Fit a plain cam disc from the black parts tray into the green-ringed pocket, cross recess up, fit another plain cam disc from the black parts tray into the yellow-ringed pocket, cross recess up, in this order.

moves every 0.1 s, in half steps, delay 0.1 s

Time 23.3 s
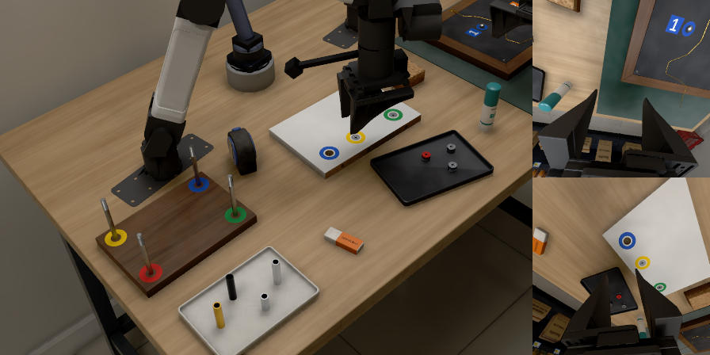C544 R519685470502600503487497599045 L599679524500600499567501574075

hold
hold
hold
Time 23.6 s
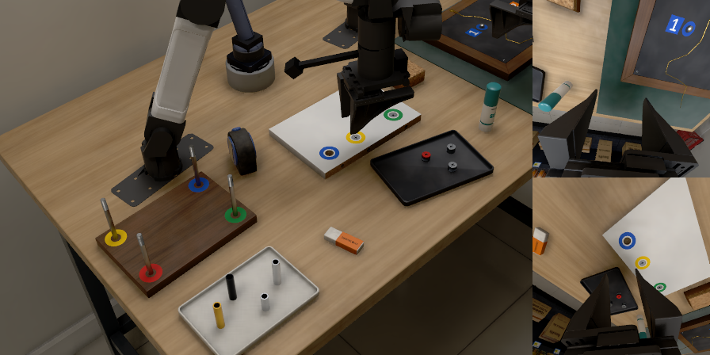C544 R519685470502600503487497599045 L599679524500600499567501574075

done
